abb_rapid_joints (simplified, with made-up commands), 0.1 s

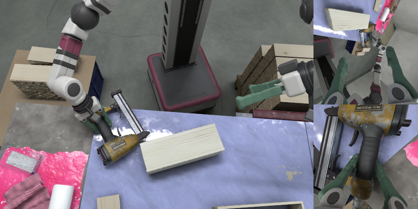R joints 0 56 51 -88 62 -59, 376 -502 22, 38 26 -89, 24 -95 -18, 33. L joints 79 2 33 -119 99 50, 522 -103 346, -19 -70 -69, 39 -70 60, 100. Torso joints 719. Camera 697 -394 885, -37 12 -92, 28 96 1
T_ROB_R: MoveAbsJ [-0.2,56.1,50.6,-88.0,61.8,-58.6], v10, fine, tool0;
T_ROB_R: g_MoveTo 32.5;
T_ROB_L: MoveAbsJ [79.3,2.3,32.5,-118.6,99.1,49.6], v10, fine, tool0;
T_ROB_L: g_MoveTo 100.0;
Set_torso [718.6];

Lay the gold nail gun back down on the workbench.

T_ROB_R: MoveAbsJ [0.5,55.3,49.2,-88.8,61.8,-59.2], v60, fine, tool0;
T_ROB_R: g_MoveTo 0.0;
T_ROB_L: MoveAbsJ [80.9,2.2,29.0,-118.6,98.0,48.0], v150, fine, tool0;
